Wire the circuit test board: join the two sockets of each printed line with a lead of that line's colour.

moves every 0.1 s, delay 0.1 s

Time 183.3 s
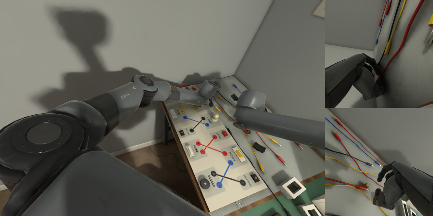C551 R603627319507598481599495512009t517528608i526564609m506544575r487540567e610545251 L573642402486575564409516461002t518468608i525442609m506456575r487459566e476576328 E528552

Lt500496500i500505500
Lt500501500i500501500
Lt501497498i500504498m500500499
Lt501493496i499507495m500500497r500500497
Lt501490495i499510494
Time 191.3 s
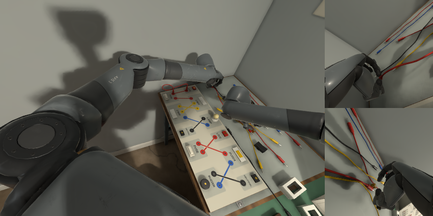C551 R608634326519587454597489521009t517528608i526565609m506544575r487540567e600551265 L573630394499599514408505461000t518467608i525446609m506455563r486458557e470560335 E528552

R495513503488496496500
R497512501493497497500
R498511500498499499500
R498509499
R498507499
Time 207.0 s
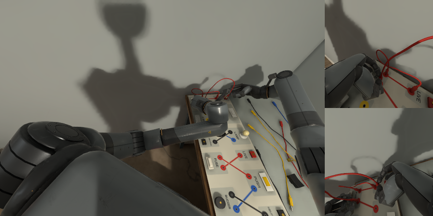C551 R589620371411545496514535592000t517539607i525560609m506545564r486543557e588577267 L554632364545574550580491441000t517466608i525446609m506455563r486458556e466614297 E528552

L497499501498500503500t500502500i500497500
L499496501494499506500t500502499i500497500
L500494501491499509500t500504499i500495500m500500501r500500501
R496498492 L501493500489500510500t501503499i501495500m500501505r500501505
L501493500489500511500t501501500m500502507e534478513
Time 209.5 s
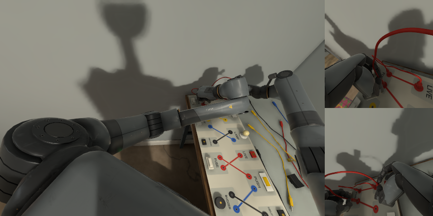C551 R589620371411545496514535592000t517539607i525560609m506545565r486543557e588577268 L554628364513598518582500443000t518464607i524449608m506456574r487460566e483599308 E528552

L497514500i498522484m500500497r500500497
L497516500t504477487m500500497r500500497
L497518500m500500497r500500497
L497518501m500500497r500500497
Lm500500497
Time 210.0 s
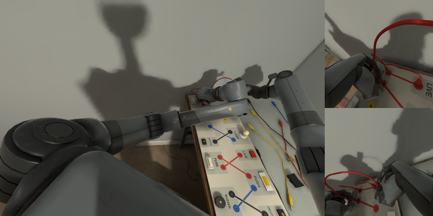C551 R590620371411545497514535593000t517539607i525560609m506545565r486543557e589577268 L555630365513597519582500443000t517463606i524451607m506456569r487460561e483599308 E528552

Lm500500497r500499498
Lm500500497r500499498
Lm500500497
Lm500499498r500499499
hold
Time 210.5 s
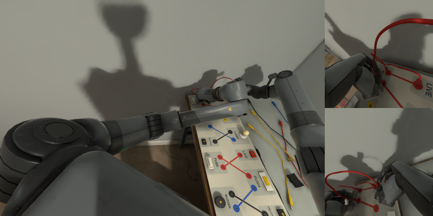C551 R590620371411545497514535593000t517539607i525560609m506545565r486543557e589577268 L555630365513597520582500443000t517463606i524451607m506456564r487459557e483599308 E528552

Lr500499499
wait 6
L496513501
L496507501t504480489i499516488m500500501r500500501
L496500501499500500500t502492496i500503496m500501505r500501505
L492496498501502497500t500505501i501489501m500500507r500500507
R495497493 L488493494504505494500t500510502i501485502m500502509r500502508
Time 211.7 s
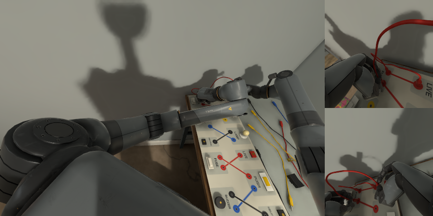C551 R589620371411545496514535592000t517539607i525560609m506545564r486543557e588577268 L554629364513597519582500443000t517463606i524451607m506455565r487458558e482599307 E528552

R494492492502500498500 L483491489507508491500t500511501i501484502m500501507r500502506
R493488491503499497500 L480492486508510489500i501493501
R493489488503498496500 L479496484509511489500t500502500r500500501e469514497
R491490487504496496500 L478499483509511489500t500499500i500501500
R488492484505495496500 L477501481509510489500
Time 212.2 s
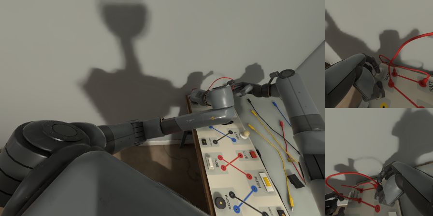C551 R588617370413548496514532594000t517539607i525560609m506545565r486543557e592581263 L547625359532591527572495431011t517473607i526435609m506457575r487460567e464610305 E528552

R484492482505495495500 L475501478509510489500
R479499480506494494500 L474500474510510490500e463506490
R476507480507493494500 L476499473510509492500e467502492
R482518486505494495500 L485500483507505495500e486500496
R491524493503495497500 L494502495503502498500
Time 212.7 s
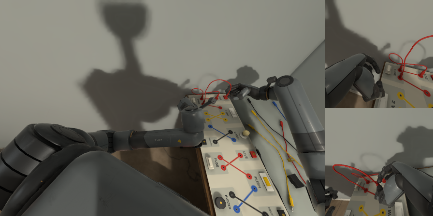C551 R580616360418557493505520598000t517539607i525560609m506545565r486543557e596590250 L536623346554577534556497418010t517472607i526435609m506457575r487460567e436615297 E528552

R496518498502497499500
R498508499 L499502501
hold
R496499498
L497501500
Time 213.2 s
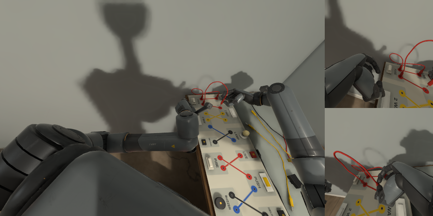C551 R578623359420560491501516599000t517539607i525560609m506545565r486543557e594592249 L535623345556575535555499416010t517472607i526435609m506457575r487460567e432614296 E528552

hold
R499500499
hold
Rt502510494i499490495m500500499r500500499
R500502496t502512493i499488494
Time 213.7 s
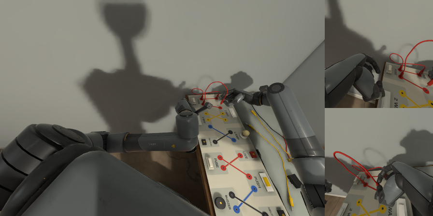C551 R577623359420560491501516599000t517539607i525560609m506545564r486543557e594592249 L535623345556575535555499416010t517472607i526435609m506457575r487460567e432614296 E528552

R502504493501500500500i499487493
R502506494t502513493
R500508497
R499508499
R499506500
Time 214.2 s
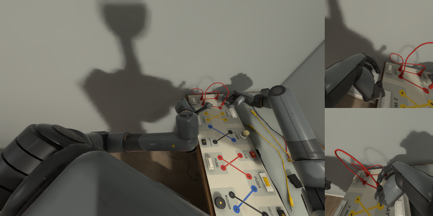C551 R579625357420560492501515599000t517539607i525559609m506545564r486543556e594594248 L534623345556575535555499416010t517472607i526435609m506457575r487460566e432615296 E528552

R499504500500500499500
R499503499500500498500
R499502498501500494500
R499500498502500489500t502511494i499489494
R499500499503500486500t502507496i500493496m500500499
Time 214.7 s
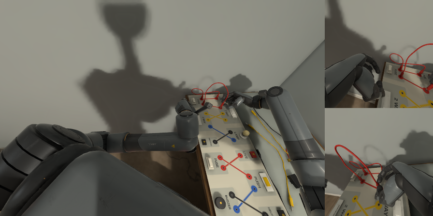C551 R579627358422563492502514599000t517539607i525559609m506545564r486543556e594594248 L535623345556575535555499416010t517472607i526435609m506457575r487460567e432614296 E528552

R499500499503500486500t502506497i500494497
R499500499502501490500
hold
R499501499 L499501500
L498501500
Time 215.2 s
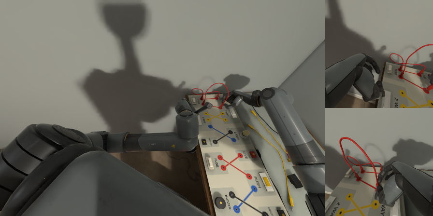C551 R580627358436576496505510599000t517538608i525559609m506545563r486543556e596594245 L535623345556575535555499416010t517472607i526435609m506457575r487460567e432615296 E528552

Rm500500501
R498502499499500501500t502510495i499490495r500500501
R497504500499500503500t502511494i499489494
R497505500t502513493i499487493
R498506499t503516491i499485491
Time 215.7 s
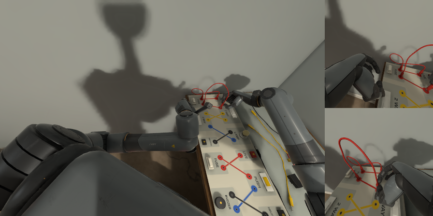C551 R580628358434575495505510599000t517538608i525559609m506545564r486543557e595594246 L535623345556575535555499416010t517472607i526435609m506457575r487460567e433615296 E528552

R498505499t504518488i499483489r500500499
Rt505521486i499481487
Rt506523485i499480486
Rt506524483i498479484
Ri498479485
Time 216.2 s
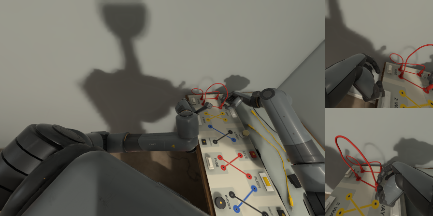C551 R580629358433574495505510599000t516539608i525558609m506545564r486543556e595594246 L535623345556575536555499416010t517472607i526435609m506457575r487460567e432615296 E528552

R497500500500500496500t506520487i499482488
R497497500502500490500t505517490i499485491
R497496500503500487500t505514491i499487492
R498497499502500487500t503510495i499491495
R497499499502499486500t502507497i499493497
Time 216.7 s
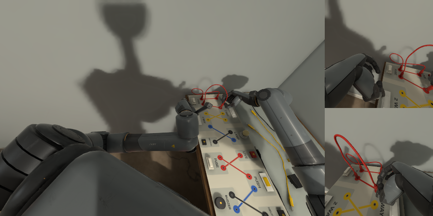C551 R580628358442582497506507600000t517544605i525553606m506545564r486543556e596594244 L535623345556575535555499416010t517472607i526435609m506457575r487460567e432615296 E528552

R497499499503499486500e506494498
R498499499502500490500
hold
hold
Rt502507497
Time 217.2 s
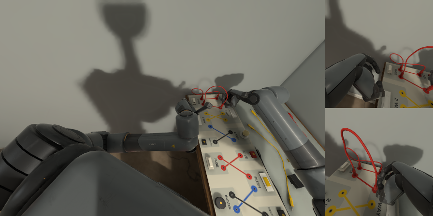C551 R580627358459591500506503600000t516544606i524553607m506545564r486543556e598593243 L535623345556575535555499416010t517472607i526435609m506457575r487460567e432615296 E528552

R498501498
Rt503510494i499490494r500500501
R498503499t505518489i499484489m500500501
R499505499t506521486i499481486
R498505500m500500499
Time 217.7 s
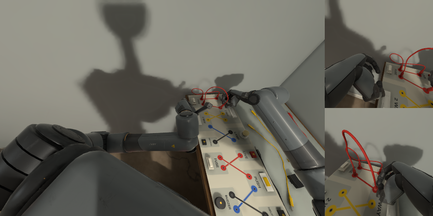C551 R580628358459591500506503600000t515546605i524552607m506545564r486543557e598593243 L535623345556575535555499416010t517472607i526435609m506457575r487460567e432615296 E528552

R497504500i498482486m500500499
R497503499t503490506i500505505m500499501r500499501
Rm500499506r500498504
Rm500499508r500498506
R498500499t503493503m500500507r500499506 L498500499
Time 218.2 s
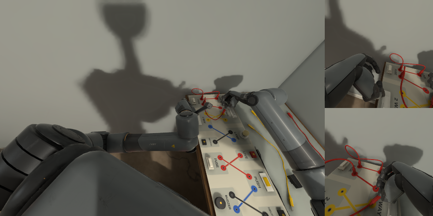C551 R580630358459591500506503600000t514549604i524547607m506544566r487542559e597593243 L535623345556575535555499416010t517472607i526435609m506457575r487460566e432615296 E528552

Rt502493503i500505502m500500505r500499505
Rt502492503
Ri501506502m500500502r500500502
Rt501492503
hold
Rt501492503i501507503
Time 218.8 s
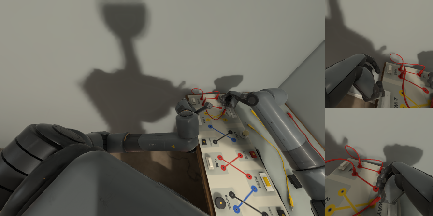C551 R580630358459591500506503600000t513547604i524547606m506543574r487540566e597593243 L535623345556575535555499416010t517472607i526435609m506457575r487460567e432615296 E528552

Rt501492503
hold
Rt501493502
Rt500499500i500501500m500500498r500500498
R498497499500499499500t501500500 L498500500500502501500
R498492499501496497500t501495501i501505500m500500499r500500499 L498497501499504504500
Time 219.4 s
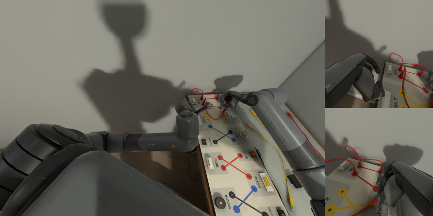C551 R580630358459591500506503600000t514540606i524553609m506544573r487541565e597593243 L535623345556575535555499416010t517472607i526435609m506457575r487460567e432615296 E528552

R499487500501493495500t501488501i501511500m500500502r500500501 L495493503498507508500
R499485501501491493500t501487501i501512500r500500502 L492489505497510510500
R499485502502490493500 L489487507496512512500
R499486502502489493500t501497500i500503500 L486485510496512512500
R500487501502489493500t501500500 L483485512496512512500
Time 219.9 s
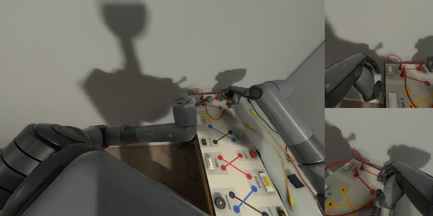C551 R580622359469595497491500600011t516527607i526566609m506544575r487540566e599589245 L531617347547586522539502408010t517472607i526435609m506457575r487460567e431611301 E528552

R499489501503490493500i500499500 L481486513496513512500e505484524
R499491500503490493500 L477486515497513512500
R499492500503490493500t501501501i500499500 L475486517497512512500
R500493498503489492500 L473487518497512512500
R500495497504489492500 L472488518497512512500
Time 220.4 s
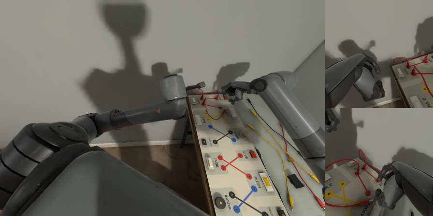C551 R581617359483598498472497596010t517528608i526565609m506544575r487541567e601585248 L520609354529596507516502401010t517472607i526435609m506457575r487460566e425603309 E528552

R500496496504489492500 L471490517497512512500
R499498494505489492500 L470491517497513512500e499480519
R498499493505489492500 L471493516497513512500e499480518
R499502492505489492500 L472495515497512512500e502482517
R499503492506489492500 L475496513497512511500e505483516
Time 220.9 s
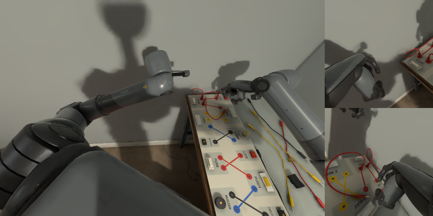C551 R582615357498600505452494587009t517528608i526565609m506544575r487541567e603583247 L505604363506600497491497400010t517472607i526435609m506457575r487460566e415593313 E528552

R498506492507489491500 L479498510497513511500
R498507493506491492500 L484499507498511511500
R498507496505493494500 L490501504498509509500
R498506498504495496500 L494502502499506505500
L496501501500503502500
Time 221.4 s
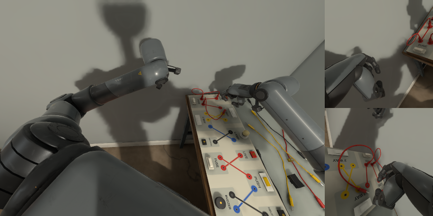C551 R583618355510598518437493577009t517528608i526565609m506544575r487541567e605585242 L496602368486599493472489405010t517472607i526435609m506457575r487460566e412586316 E528552

R498501499500499499500
R498500499
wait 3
L498502499
hold
hold
L497502500
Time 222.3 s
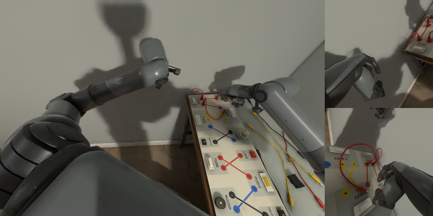C551 R583618354511598518435493576009t517528608i526565609m506544575r487541567e605585241 L496603368484599493471489405010t517472607i526435609m506457575r487460566e411585317 E528552

hold
R498501499501500499500
R497505497505500495500
R495509494510500491500
R493513493512500490500
R493515493513499490500
R493517493513499489500
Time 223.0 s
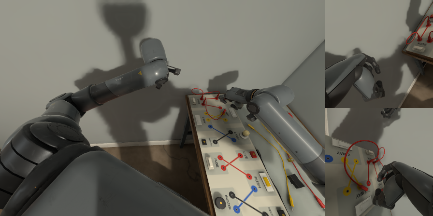C551 R582621353521593530435490575009t517528608i526565609m506544575r487541567e604589235 L496603368484599493471489405010t517472607i526435609m506457575r487460566e411585317 E528552

R493517493513499489500
R494517495513499489500
R495516496512499490500
R496514497507500494500
R497512499
